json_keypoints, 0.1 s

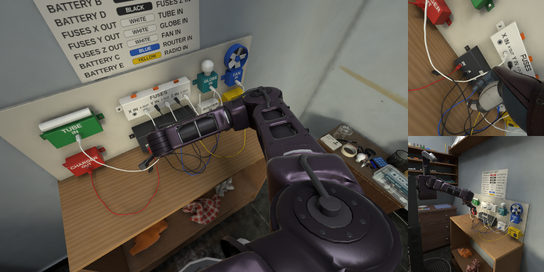R 499 -173 957, -1 -26 -97, 100 -6 0, 12, tips 13 22 104, 13 57 106, 5 37 62, -9 34 55, -18 33 50. Base. Head -37 50. Camera 112 -49 1500, 51 -38 -77, -60 -80 0
{"arm": {"points": [500.1, -142.8, 1072.8, 482.8, -172.6, 956.7, 514.7, -174.4, 956.8], "thumb": [12.6, 22.2, 104.3], "index": [13.0, 56.9, 105.8], "middle": [5.5, 36.6, 62.3], "ring": [-8.6, 34.3, 55.3], "little": [-18.2, 33.2, 49.6]}, "base": [0.0, 0.0, 0.000], "head": [-0.648, 0.880]}

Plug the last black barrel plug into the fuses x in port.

{"arm": {"points": [513.9, -152.9, 1055.9, 493.6, -171.5, 938.0, 525.0, -178.3, 938.0], "thumb": [12.6, 22.0, 105.0], "index": [12.9, 56.7, 105.8], "middle": [5.5, 36.7, 61.5], "ring": [-8.6, 34.3, 55.4], "little": [-17.9, 33.1, 49.2]}}
